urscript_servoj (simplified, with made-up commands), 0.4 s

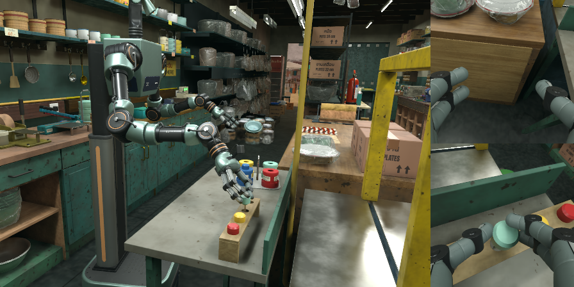R joints 12 37 79 0 -55 124, 597 -612 110, 55 -54 -63, -57 -80 19, 19, tips 0 -18 144, 12 12 144, -12 24 147. L joints -14 23 128 17 -56 98, 515 268 166, 81 -12 -57, -14 -99 0, 76, tips 0 47 145, 12 -46 147, -12 -46 147. Torso joints 778. Base. Camera 589 -1471 461, -10 97 -23, 99 11 3
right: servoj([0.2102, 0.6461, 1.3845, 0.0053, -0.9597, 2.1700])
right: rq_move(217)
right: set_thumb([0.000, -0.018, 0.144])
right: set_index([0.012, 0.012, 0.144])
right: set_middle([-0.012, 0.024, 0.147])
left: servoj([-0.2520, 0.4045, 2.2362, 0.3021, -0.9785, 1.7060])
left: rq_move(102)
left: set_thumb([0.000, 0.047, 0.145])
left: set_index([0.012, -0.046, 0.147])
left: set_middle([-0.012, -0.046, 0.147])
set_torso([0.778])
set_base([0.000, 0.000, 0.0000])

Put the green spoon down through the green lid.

right: servoj([0.2043, 0.7129, 1.5831, 0.1195, -1.1071, 2.1010])
right: rq_move(214)
right: set_thumb([0.000, -0.019, 0.144])
right: set_index([0.012, 0.018, 0.145])
right: set_middle([-0.012, 0.019, 0.146])
left: rq_move(101)
set_base([0.000, 0.000, 0.0005])
